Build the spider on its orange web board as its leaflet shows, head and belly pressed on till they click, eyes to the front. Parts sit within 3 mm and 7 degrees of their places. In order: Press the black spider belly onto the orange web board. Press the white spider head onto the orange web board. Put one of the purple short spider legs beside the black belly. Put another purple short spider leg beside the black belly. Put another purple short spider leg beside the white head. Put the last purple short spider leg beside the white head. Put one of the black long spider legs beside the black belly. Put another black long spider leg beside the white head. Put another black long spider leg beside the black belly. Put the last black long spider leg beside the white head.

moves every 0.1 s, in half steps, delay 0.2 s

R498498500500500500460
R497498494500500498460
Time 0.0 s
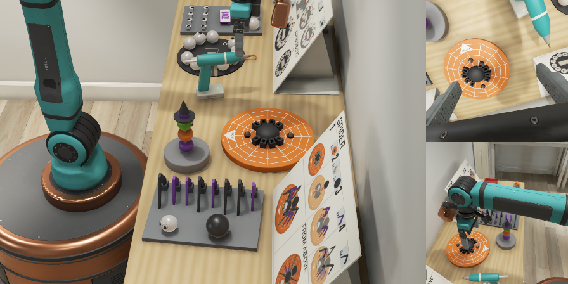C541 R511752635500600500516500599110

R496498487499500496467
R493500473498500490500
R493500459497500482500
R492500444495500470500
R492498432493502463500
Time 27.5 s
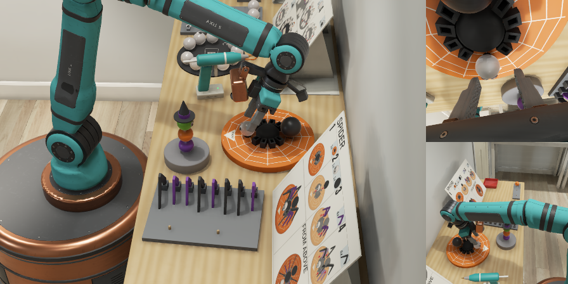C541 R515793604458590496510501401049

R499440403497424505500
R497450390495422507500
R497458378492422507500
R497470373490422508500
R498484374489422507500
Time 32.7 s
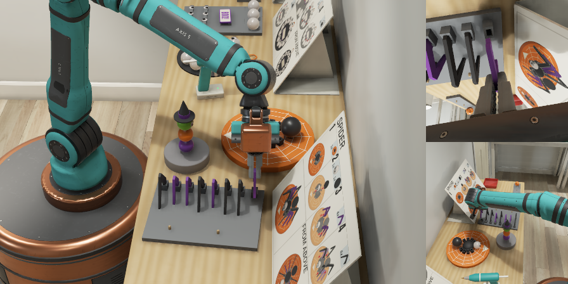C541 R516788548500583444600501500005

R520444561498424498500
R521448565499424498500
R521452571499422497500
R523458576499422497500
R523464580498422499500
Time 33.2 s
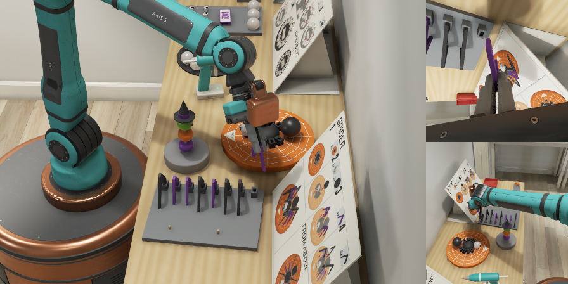C541 R521777559527582450588501548005

R523470587498424499500
R523476593500424497500
R524482599502422499500
R526488600502422499500
R524494603503422501500
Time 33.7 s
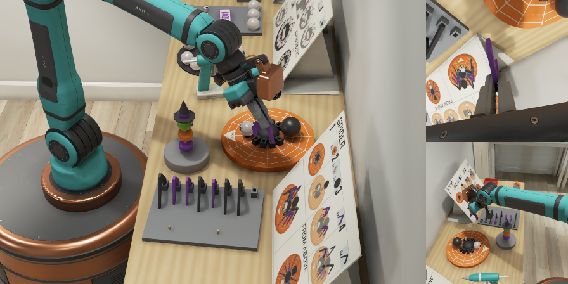C541 R525771576549582470551501586005

R523498603503422501500
R521502602502422501500
R519508598502422502500
R516514593502422502500
R515518587502422502500
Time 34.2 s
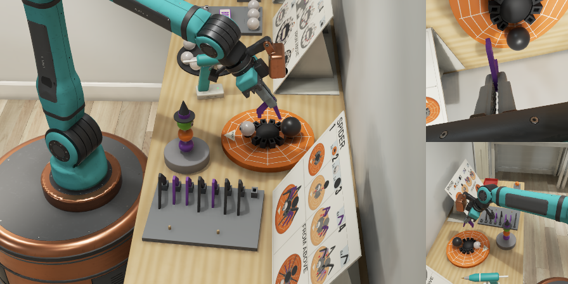C541 R530771596557582499499501600005

R511524581502422502500
R510528574501422502500
R507534568502422501500
R505538564502422501500
R502544557502422501500
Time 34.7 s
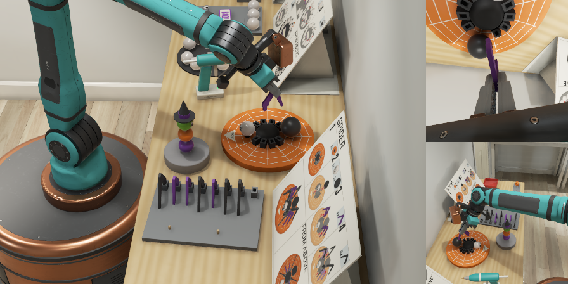C541 R533775612548583528448501586005

R502544554502424501500
R500546547501430501500
R499546541503438500500
R497544530503452501500
R498540519503466501500
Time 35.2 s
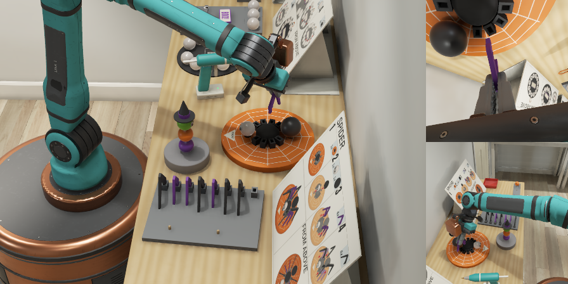C541 R534784623528583548413501549005

R498528512
R498518507
hold
R499504503
hold
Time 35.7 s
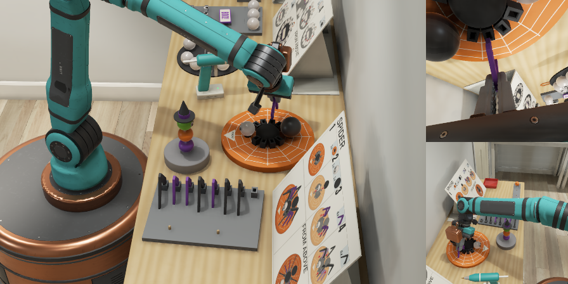C541 R534791626518583553405500531005

hold
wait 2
R496498501498500501500
R496502501
R496506501
R499508503
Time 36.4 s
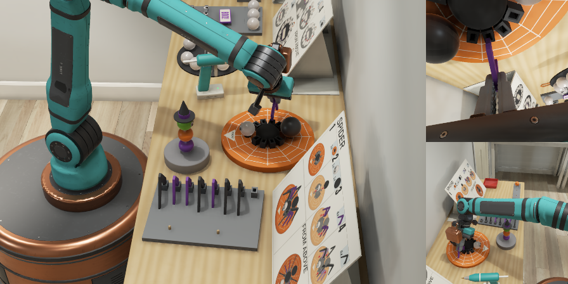C541 R534792626518583553405500531005

R499510503
R499512503
R498512501
R498512501
R498512501
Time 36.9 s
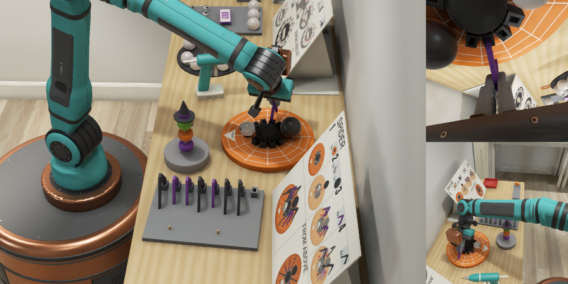C541 R534794626517583553405500531005

R498510501
R498508501
hold
hold
R499500503500500500515
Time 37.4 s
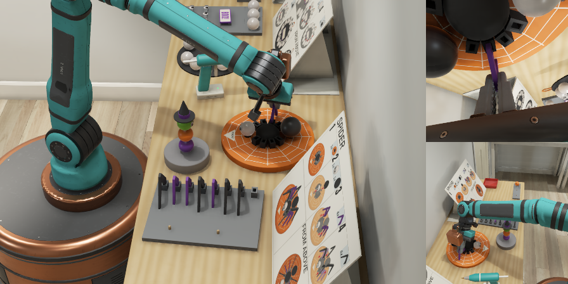C541 R534797626518583553405500531005

hold
hold
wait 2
R497492499
R497482497
R494470487496500501500
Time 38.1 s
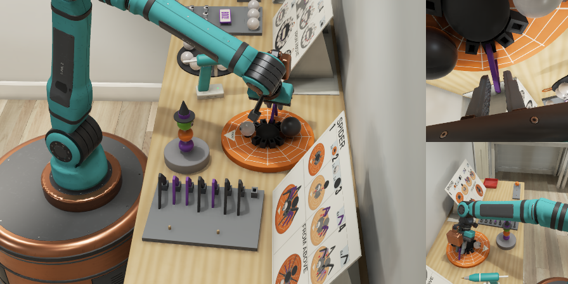C541 R534797626518583553405500531020

R487456475491500503500
R476448453479498507500
R462442430465496509500
R448444405454496513500
R437446388444494516500
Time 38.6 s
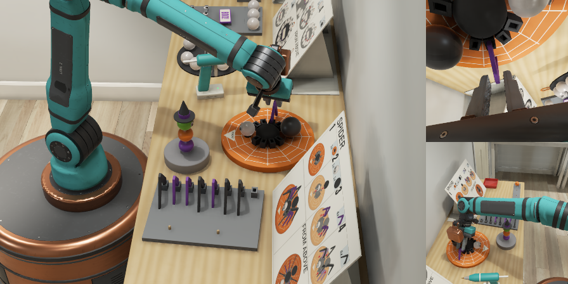C541 R532791622516586549405500531020

R428454376437492520500
R421464371431492521500
R420478369429492521500
R417488365426492518500
R418496364430490517500
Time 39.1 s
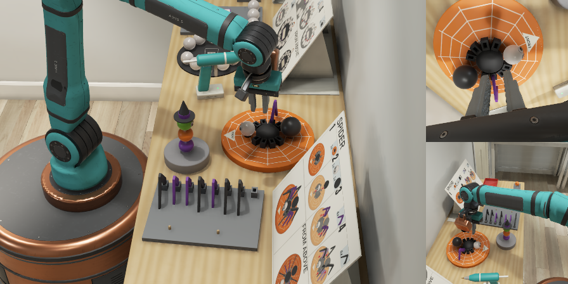C541 R520782601505599515404500527020

R418504364436490514500
R420510365442490514500
R421516368445490512500
R430520380453490510500
R439522398461490508500
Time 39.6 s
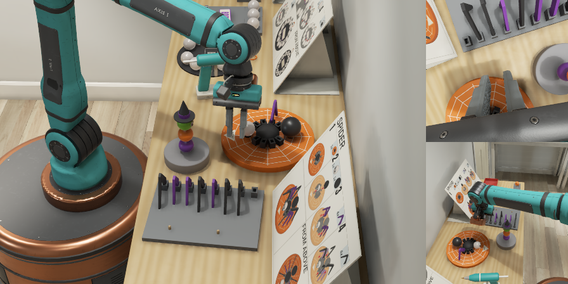C541 R504782573494595470402501520020

R454522423470492505500
R469520448480494503500
R481514471488496502500
hold
hold
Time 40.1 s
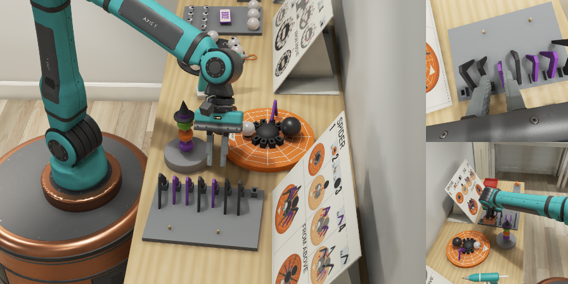C541 R493786553492585447401500514020

R498500500
hold
hold
R498506498
R497518494
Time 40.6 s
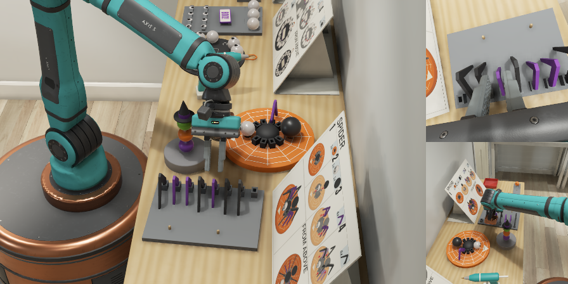C541 R492788552492583445401500514020

R496538488
R496552484
R496552484
R496542488500502500500
R497524494
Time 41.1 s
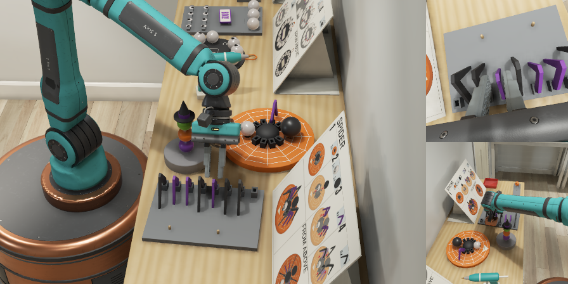C541 R492793550492583445401500514020

hold
hold
hold
hold
R498498502498500500480
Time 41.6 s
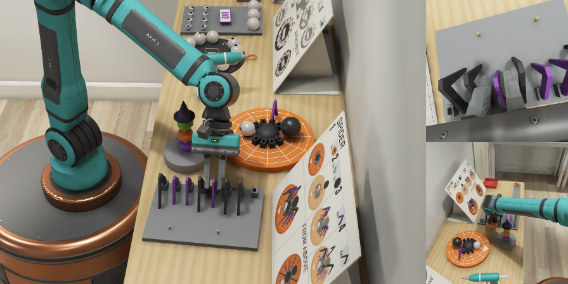C541 R491799548492583445401500514020

hold
hold
hold
R498492500
R498482500
R498468502
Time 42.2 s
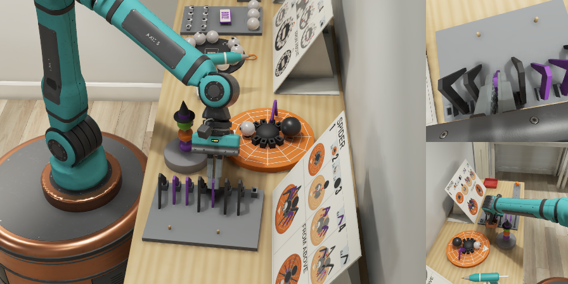C541 R491799548492583445401500514005

R501454506500498500500
R507442517502496500500
R515430534502492500500
R528428555504486499500
R539430570502482500500
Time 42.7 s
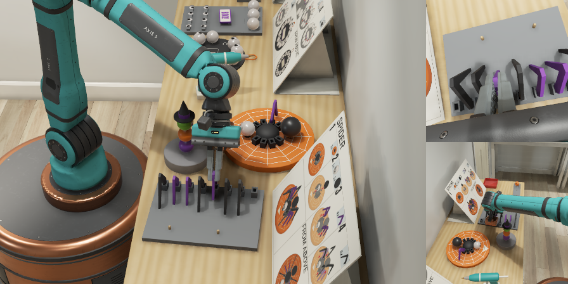C541 R492791549493583445401500513005

R555438581502476500500
R573452591502472500500
R591466596500470498500
R603480597500470498500
R609498596498472498500
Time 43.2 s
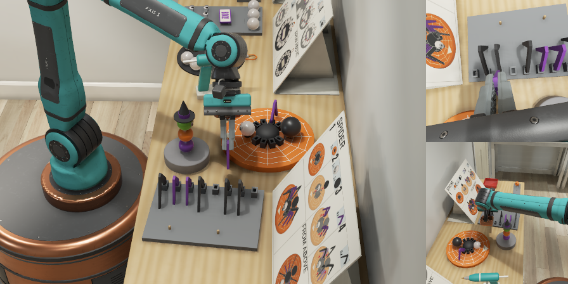C541 R502779564500584446400499499005

R611518593500476500500
R603536584500482500500
R590552572500488500500
R567558556500492498500
R544554537
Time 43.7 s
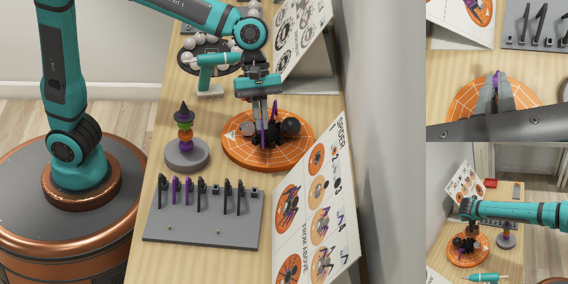C541 R524781582509584446402499482005

R524542523
R510528510
R503514505
R500506502
hold
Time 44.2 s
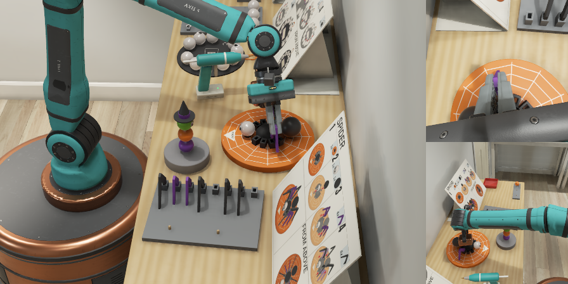C541 R532791588511584446402500480005

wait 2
R498500502
R498502502
R498504502498500502500
R498506502
R498510502
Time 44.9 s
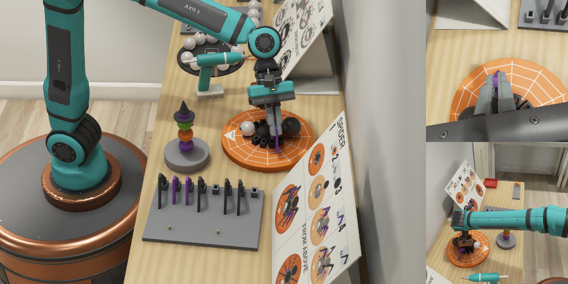C541 R532792588511584446402500480005

R498512502
R498512502
R498512502
R498512502
R498514502
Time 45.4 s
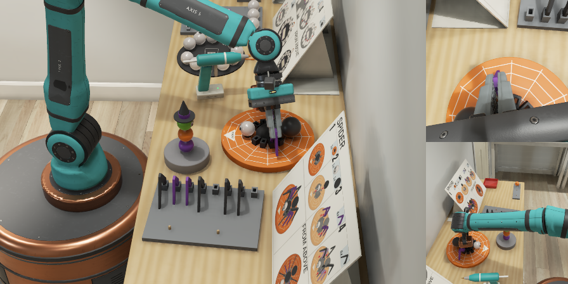C541 R532794588511583445402499480005

R498512502
hold
hold
hold
R498500500500500500515
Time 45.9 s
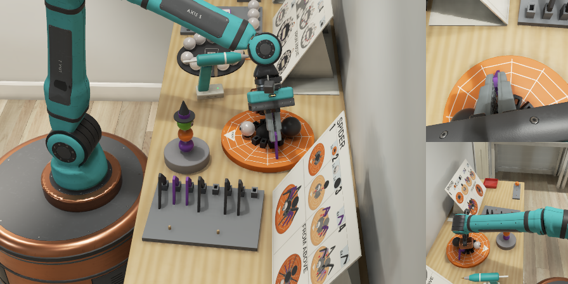C541 R532797588511583445402499480005

hold
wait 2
R500496502
R499488504
R496478507500500498500
R494460511
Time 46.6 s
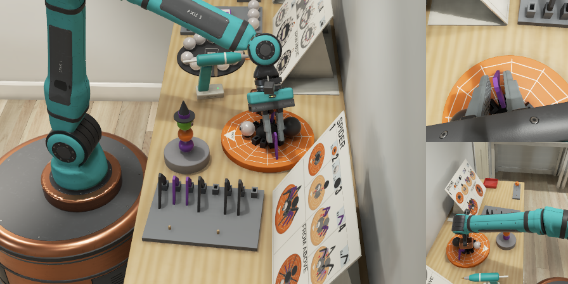C541 R531797588511583445402499480020

R489444512502500498500
R476428507506502501500
R458420495510504502500
R433422476518508504500
R415428456524510505500
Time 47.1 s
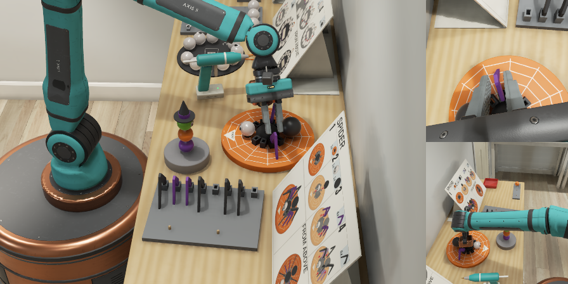C541 R530789590511584446402500480020

R399440440528512503500
R390454432532514504500
R386464427540516504500
R385476426548518505500
R386492426556520504500
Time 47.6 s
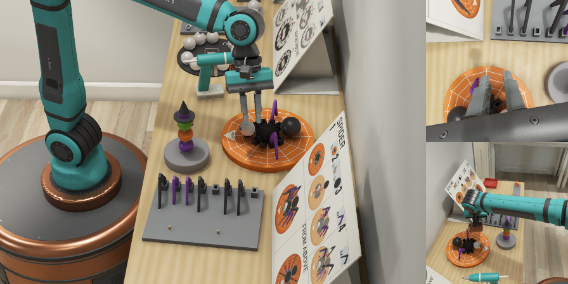C541 R514776582506591460401501486020

R386506428560520503500
R388522429562518502500
R390532430564518500500
R392540433564518498500
R397544438562518499500
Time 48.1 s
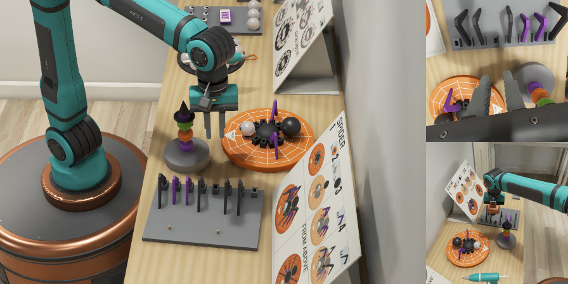C541 R491775567501600496400501499020

R412546446554516498500
R427542457546512497500
R447536471532510497500
R466528484520506500500
R481518494
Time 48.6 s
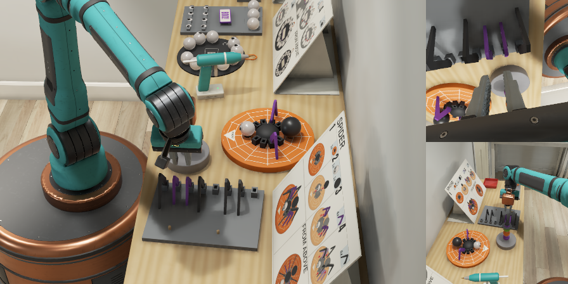C541 R472784554505593535401501511020

R492508499
hold
hold
hold
R499508504
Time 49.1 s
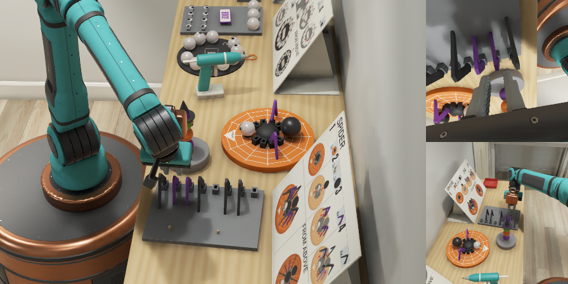C541 R468788552506590544401500514020

R499520508
R500540512
R500552514
R500552514
R498542512
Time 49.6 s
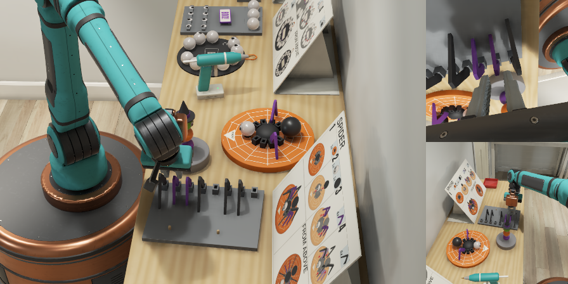C541 R468792553506590543401500514020

R499524508
R499510506
hold
hold
hold
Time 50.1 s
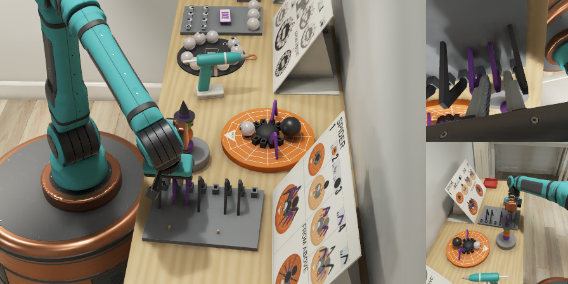C541 R468799555506590544401500514020

R498498502500500500480
hold
hold
hold
R498492502
R498482502
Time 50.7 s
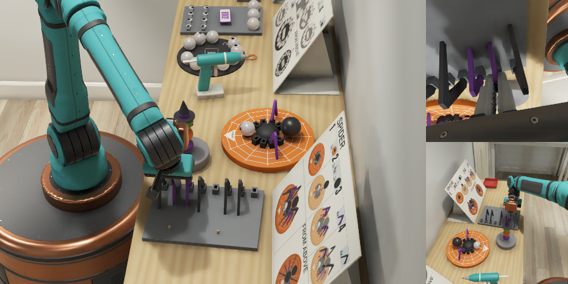C541 R468799555506590544401500514005

R498470502500502500500
R501456506500504500500
R508450515502514500500
R520446527502528498500
R531446543504544497500
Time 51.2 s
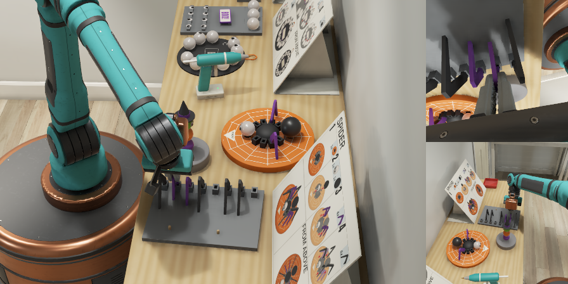C541 R468794555507590544401500515005

R542444557504558497500
R550444567505568496500
R553446570505574496500
R557448572505578496500
R557450573504580495500
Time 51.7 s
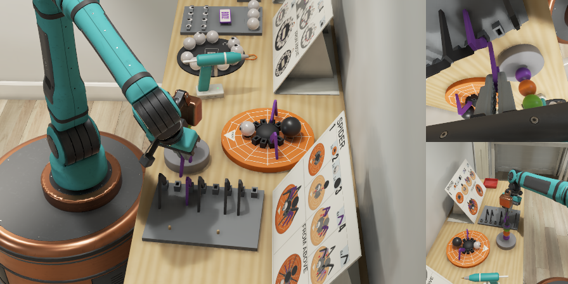C541 R476784564522589540412500548005

R556456573504580495500
R557460573503580494500
R558468571501578493500
R559474571500578493500
R560480573501578494500
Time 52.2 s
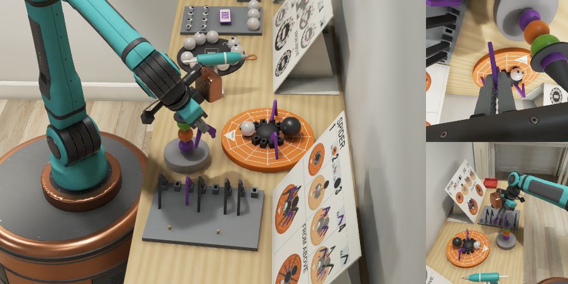C541 R488775579542587525450499587005

R560486574500580494500
R562490574500578494500
R561494573499578494500
R560496570498574492500
R558498566498572494500
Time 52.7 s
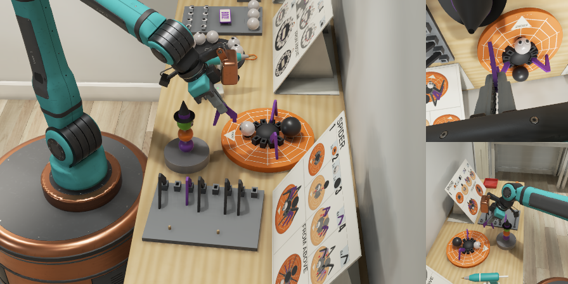C541 R500773593550586499503500600005

R553502563499570494500
R549508560499570498500
R547516558502570499500
R546526557504572503500
R543534558505574504500
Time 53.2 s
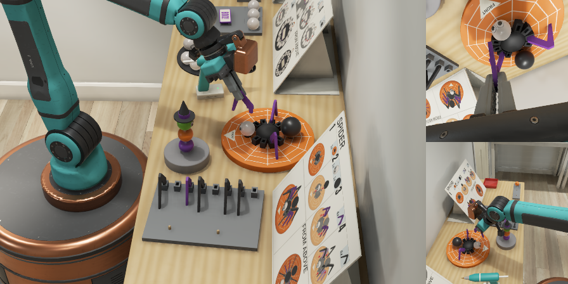C541 R511774606545585473551501586005

R541542560507576505500
R538546558507576504500
R536548555507572503500
R530550550508566505500
R522548540507552504500
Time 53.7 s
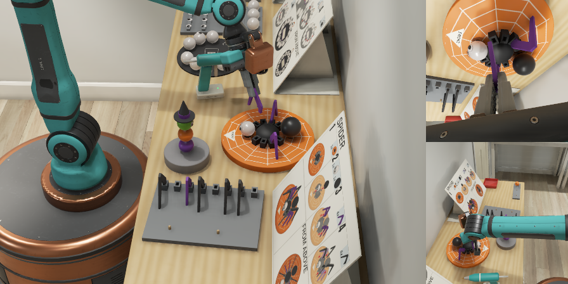C541 R520782617524588458587500550005

R514544529506538502500
R507532517
R502520507502510501500
R500510502
hold
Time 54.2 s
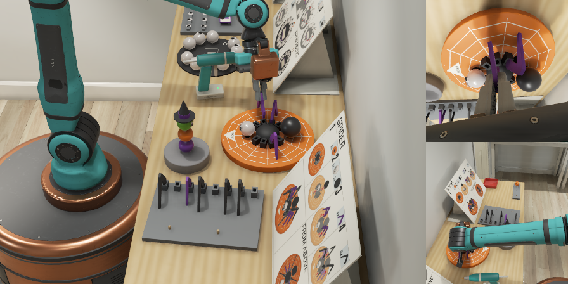C541 R524791624509590456598500522005

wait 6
R498498500
hold
hold
hold
R500500498502502500500
R500502498
R500504498
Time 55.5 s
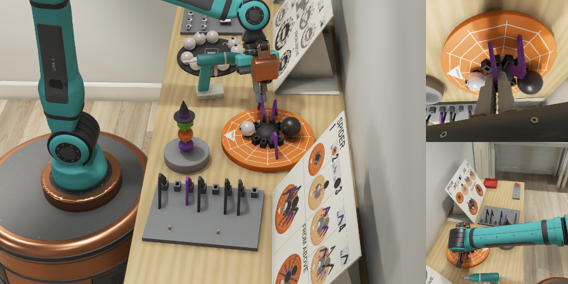C541 R524792624509590457598500521005

R498504500
R498506500
R498508500
R498510500
R498512500
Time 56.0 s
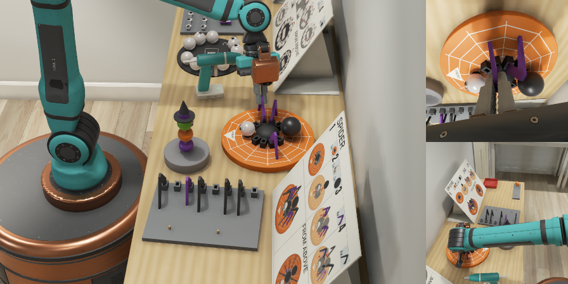C541 R524793623508590457598500520005

R498512500
R498512500
R498512500
R498508500
hold
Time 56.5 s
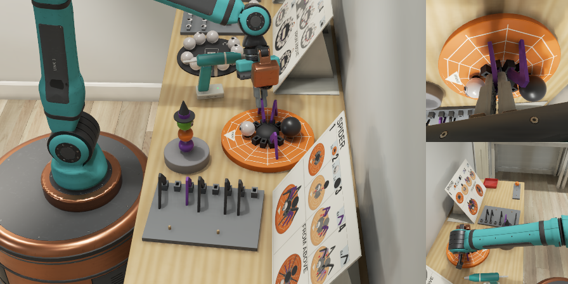C541 R524796623508590458598500520005

hold
R498500500500500500515
hold
hold
hold
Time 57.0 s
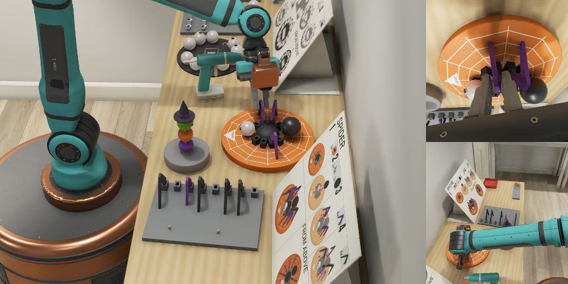C541 R524797623508590457598501520020

R498496502
R497488504
R497478505
R495458505
R490442500
R477428481498500500500
R462422455496502499500
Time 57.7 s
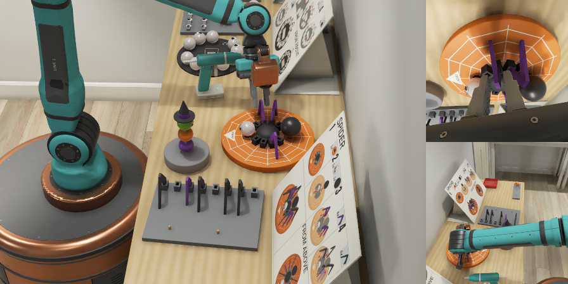C541 R524794624508590457598501520020

R446426425492502498500
R434434403492504498500
R427448387492504498500
R424458379492504498500
R422470375492506498500
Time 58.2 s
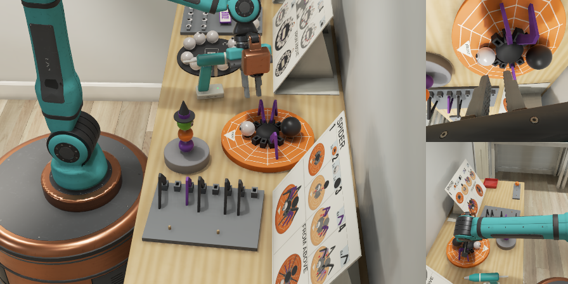C541 R517780614508589455598500519020

R420480373494508499500
R419496374500514500500
R417508377504518501500
R415520380512524502500
R414528383516526502500
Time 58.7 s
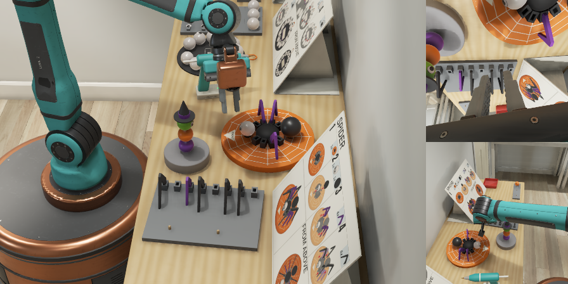C541 R502775589507587452599500515020

R414534384522528502500
R418538388524528501500
R428538401522526500500
R438536415520522500500
R454532441514516499500
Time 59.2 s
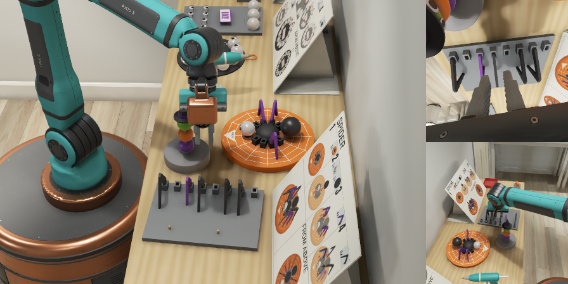C541 R485781566499593463600500498020

R470526461
R484516480504506500500
hold
R496502499
hold
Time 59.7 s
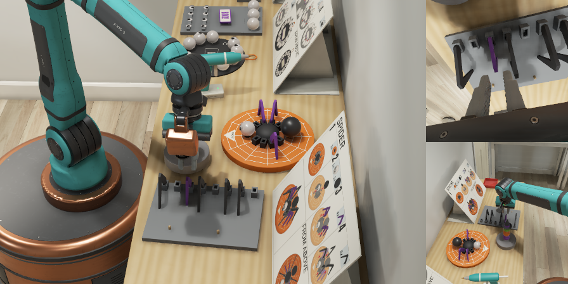C541 R476787553496596472599500487020

hold
hold
hold
R499498504
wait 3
R500506500
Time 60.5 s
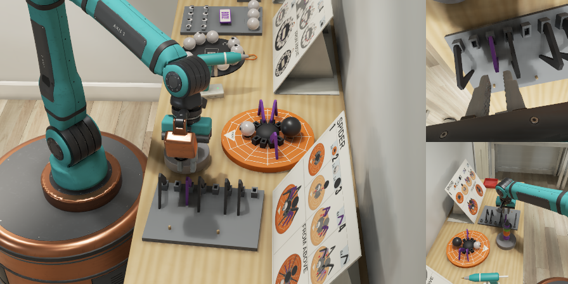C541 R476788553496596473599500486020

R500518498500498500500
R497538496
R497554494
R497552494
R497542496
